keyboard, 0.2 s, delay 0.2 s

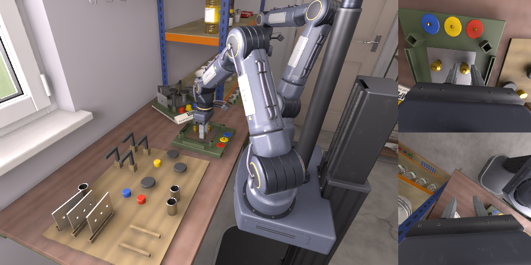R 301 368 1161, 0 100 0, 29 0 -96, 40. L 30 567 872, 0 100 0, -39 0 -92, 30. Base. Camera 1482, 1 54 84, 100 -2 0

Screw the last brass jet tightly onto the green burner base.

L> a1 q24
